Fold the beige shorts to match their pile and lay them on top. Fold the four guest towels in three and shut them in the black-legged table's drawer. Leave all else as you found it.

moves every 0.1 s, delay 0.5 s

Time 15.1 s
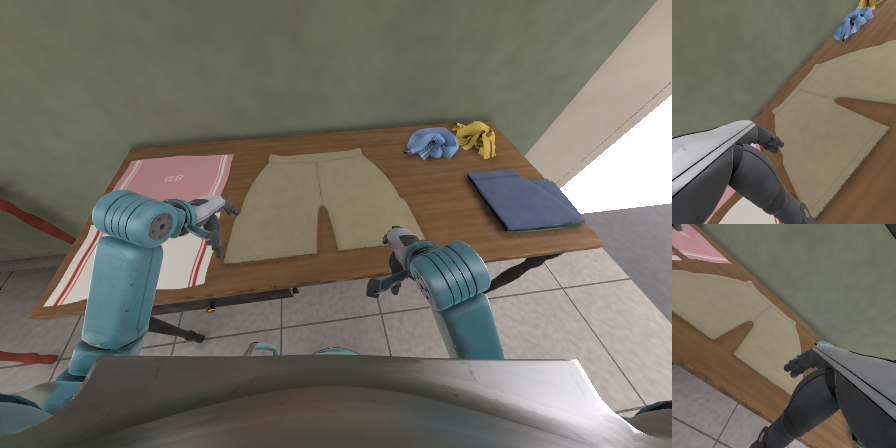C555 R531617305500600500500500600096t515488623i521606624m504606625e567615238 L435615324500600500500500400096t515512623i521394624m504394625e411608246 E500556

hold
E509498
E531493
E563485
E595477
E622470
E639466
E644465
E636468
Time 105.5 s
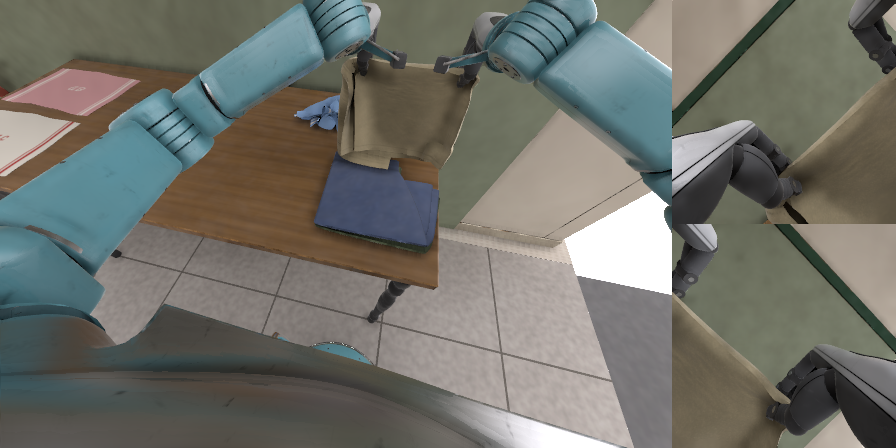C558 R563558380512587548520450584000t515528623i521543623m504544624e599547282 L515558392511587548479550416002t515471624i521455624m505454625e440554323 E515558

R496516484e509507492 L496515484e488509497
R496515484 L496515484
R496515484 L496515484
R496515484 L496515484
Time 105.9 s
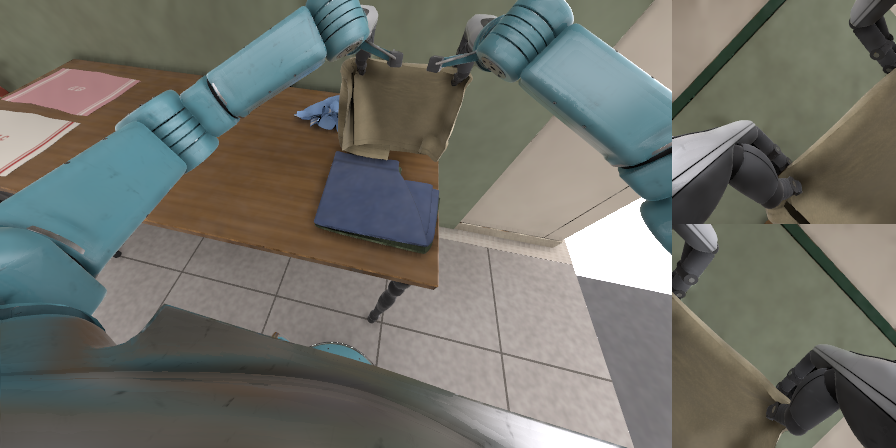C558 R562561381512586549520450584000t515528623i521543623m504544624e598549282 L514562392511587549480550416001t515471624i521455624m505454625e440557322 E515558

R496515485 L496514485500500499500
R497513484501500500500 L496513485501500499500
R496513484502499500500 L497513484502500500500
R496513484 L496513484502500500500
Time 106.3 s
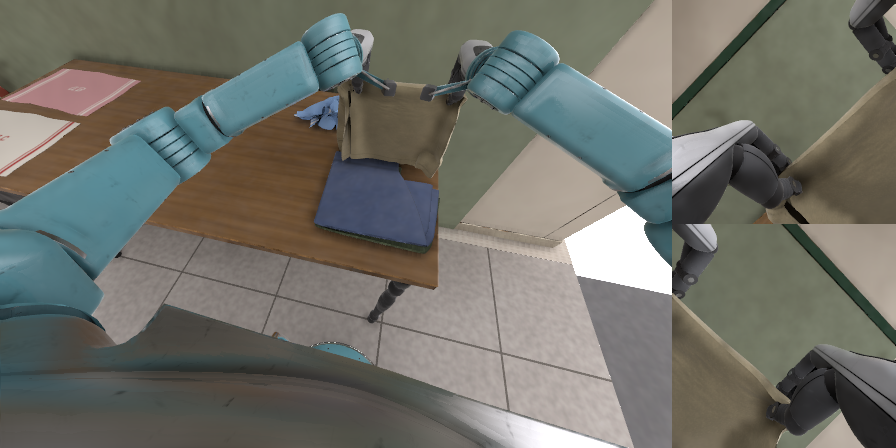C558 R561568374512586549520449584000t515528623i521543623m504544624e602553279 L513568386511586549480550416001t515471624i521455624m505454625e435561321 E515558

R496513485501500500500 L496513484502500500500
R496513485502500499500 L496513485502500500500
R496513484502500499500 L496513484502500500500e492507495
R496513484502500499500 L496513484
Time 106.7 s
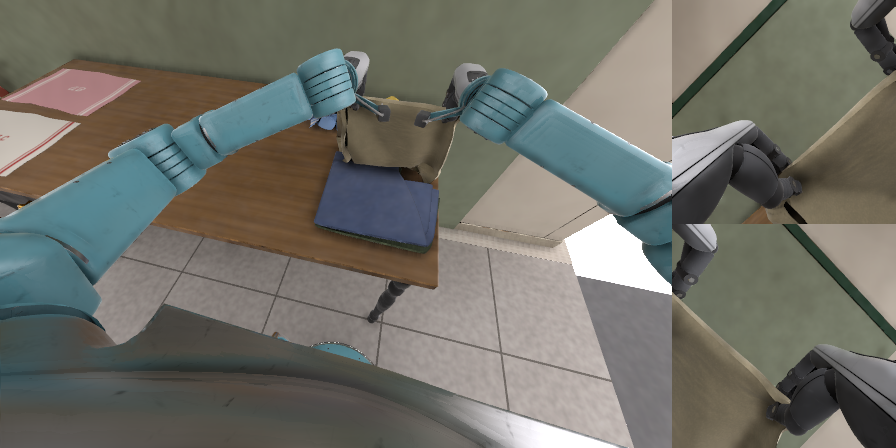C558 R559574368512585551520448583000t515528623i521543623m504544624e605557276 L512574379512586550480552417001t515471624i521455624m505454625e432566318 E515558

R496512485e504506493 L496513484502500499500
R496513485501500500500e504506493 L496513485
R497513484502501500500m502490494e503508493 L496513485502500500500
R496513484502500499500 L497513484502500500500
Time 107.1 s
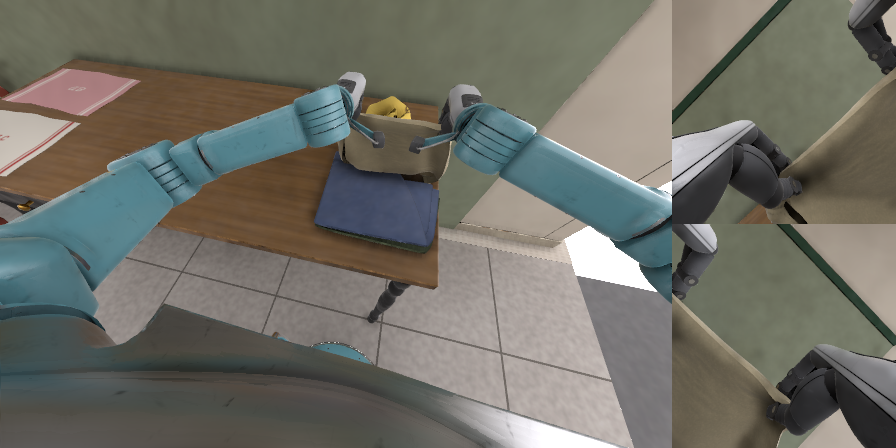C558 R558579361512584553519446582000t515528623i521544623m504544624e607562272 L510579373512584553480554418001t515471624i521455624m505454625e428570316 E515558

R496513484502500499500 L497513484502500499500
R496514483502500499500 L496514483502500499500
R496514482503500500500 L495514482502500500500
R496514482503500500500 L495514482503500500500
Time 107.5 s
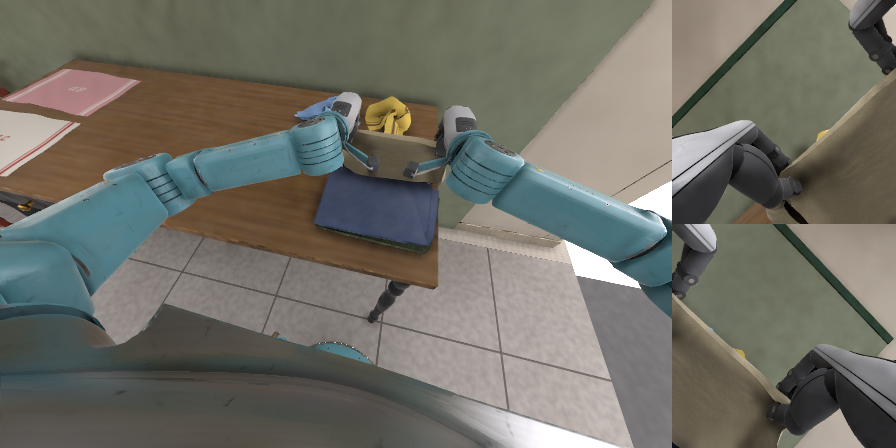C558 R556585355513583555519444580000t515528623i521544623m504544624e608565269 L508585366513582555481557420001t515471624i521455624m505454625e425574313 E515558

R495514482503500499500 L496514482503500499500
R495514483502500499500 L496514482503500499500e494508492
R496515483502500499500 L495514483502500500500
R496514482503500499500e501508493 L495514483502500500500
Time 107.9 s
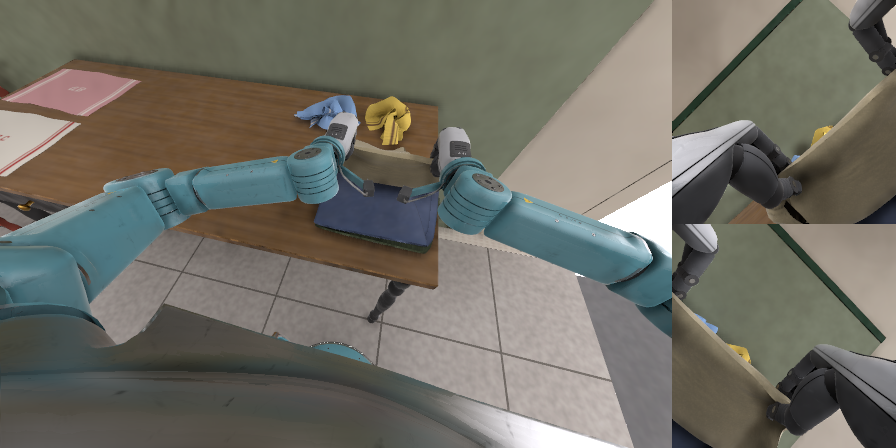C558 R555590348514580558518441578000t515528623i521544623m504544624e609570266 L507591359514580558481559422001t515471624i521455624m505454625e423579309 E515558

R496514482503500499500 L496514482503500499500
R495514482503500500500 L496514482503500499500
R495514482502500500500 L496514482503499500500
R496513483502500499500 L496513483502500500500
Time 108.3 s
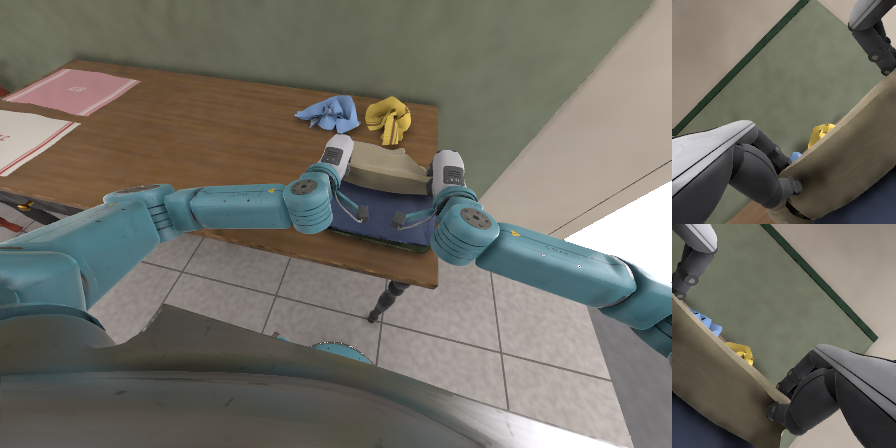C558 R553596340514578561518437576000t515528623i521544623m504544624e609575262 L505596352515578561482563424001t515471624i521454624m505454625e420583306 E515558

R497509490 L498508489
L499503496501500500500
hold
hold
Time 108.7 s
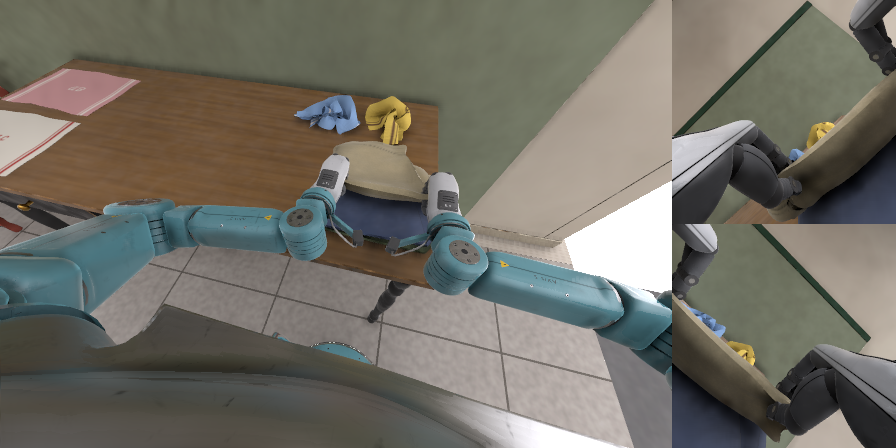C558 R551602333515575564518434573000t515529623i521544623m504544624e609579258 L503602344515575564483566427001t515471624i521455624m505454625e418587301 E515558

L500500500
hold
R500500499
R499502495501500500500 L499503496500500499500
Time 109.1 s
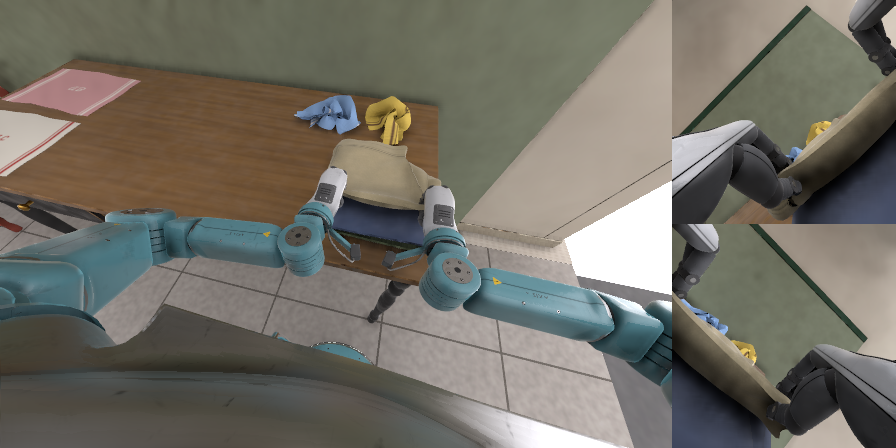C558 R550604330515574565517433572000t515529623i521544623m504544624e608581257 L503604342515574565483567428001t515471624i521455624m505454625e418589299 E515558

R498506491 L497506492501500499500
R497508489501500500500 L497507489e497502496
R497507489502500500500 L497507489501500500500
R498507489 L497507489
R498508489501500499500e499504497 L497508489501500500500
R497508489501500499500e498504498 L497508489502500500500
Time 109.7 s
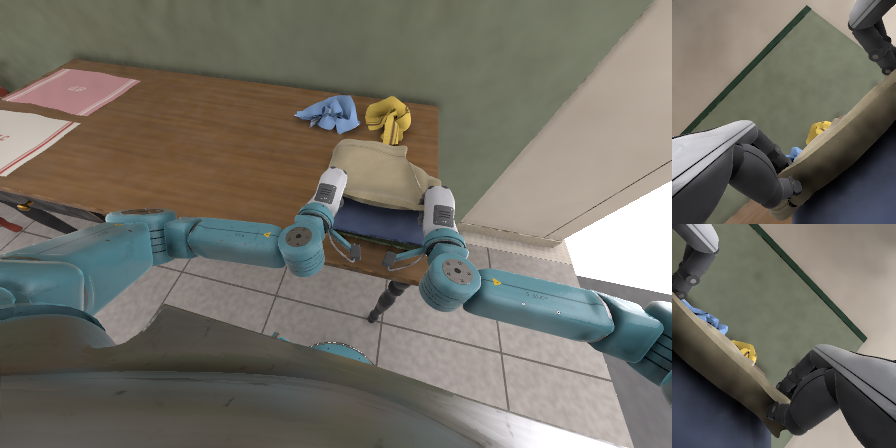C558 R550605329515574565517433572000t515529623i521544623m504544624e608582256 L502605341516574565483567428001t515471624i521455624m505454625e417590298 E515558

R497507489502500500500 L497508489
R497507489502500500500 L497508489501500499500
R498507489 L497507490501500499500
R498505493 L498506493
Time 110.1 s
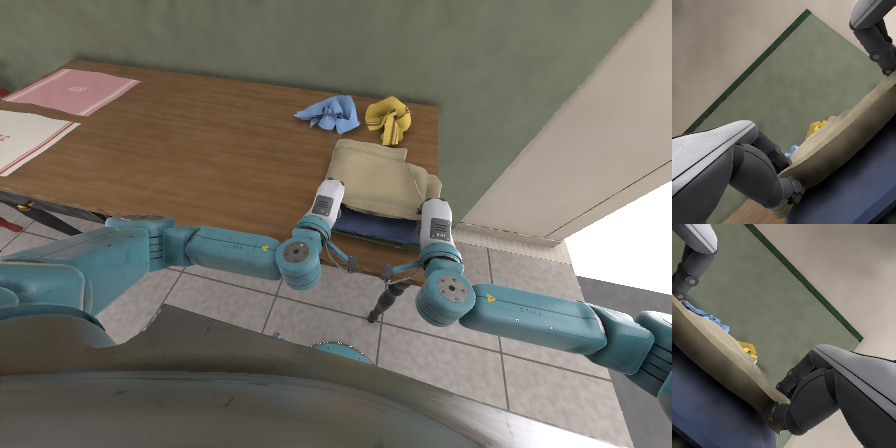C558 R549608325515573567517431571000t515529623i521544623m504544624e608584254 L501608336516573566483568429001t515471624i521455624m505454625e416591296 E515558

hold
hold
hold
R499499497 L499499496
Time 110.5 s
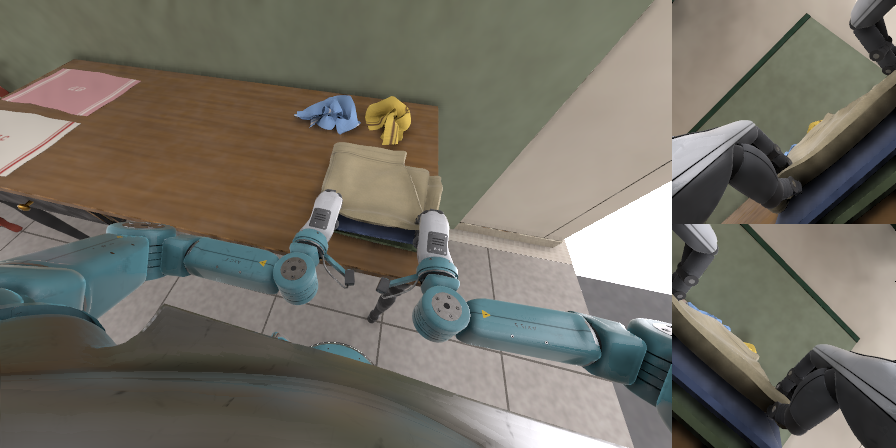C558 R548611320516571569517429569000t515529623i521544623m504544624e607587251 L500611332517571568484570431001t515471624i521455624m505454625e415593293 E515558

R498496494 L498497493
R498497492 L498497492
R498499491 L498498492
R498500491 L498500491
R498500492 L498501491e500501499
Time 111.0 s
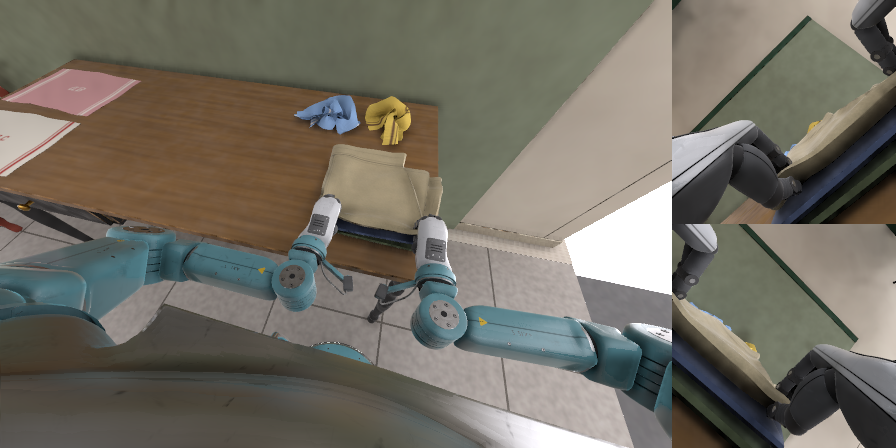C558 R548612319516571569517429569000t515529623i521544623m504544624e607587251 L500612331517571569484571431001t515471624i521454624m505454625e415594293 E515558

R499500495
hold
hold
hold
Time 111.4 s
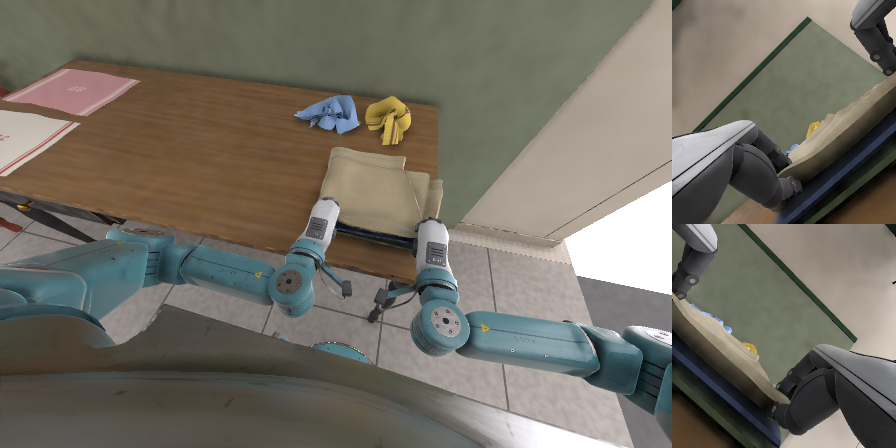C558 R547611316516571569517429569000t515529623i521544623m504544624e607588250 L499611327517571568484570431001t515471624i521454624m505454625e414594291 E515558

Rt504534486i497480488m501491494 Lt504461483i497522487m501511493
Rt502524492i499493495m501501497 Lt502473491i499509495m500501497
Rt501507499i500512501m500516500 Lt500493498i500489501m500488500
Rt500497501i500520502m499520501 Lt500504500i500481502m500483501
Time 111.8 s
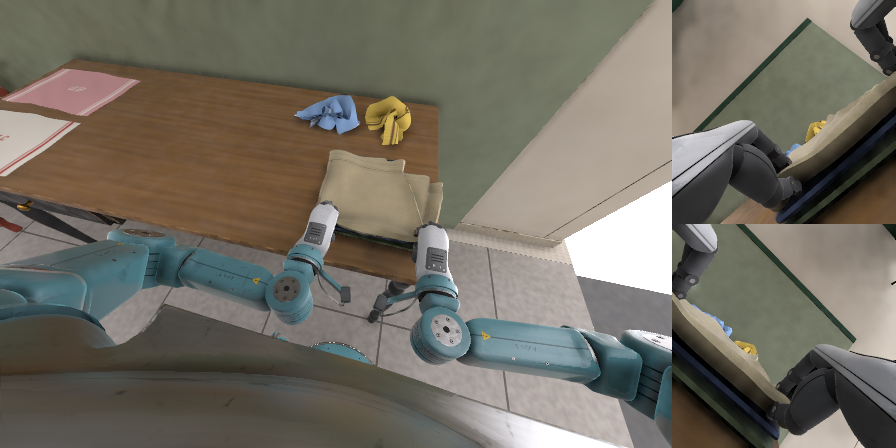C558 R547611314516571569517429569000t515529623i521544623m504544624e607588249 L499611325517571568484570431001t515471624i521454624m505454625e415594292 E515558

Rt499493501i498521501m499517501 Lt499507500i499479501m500484500
Rt499491501i499517500m500513501 Lt499509500i498482499m500485500
Rt500496501i500507500m500506501 Lt500504500i499493499m500493500
Rm500502501 Li499499500
Rt500501500 Lt500499501i500502501m500501501
Rt500501500m500499500 Lm500501500
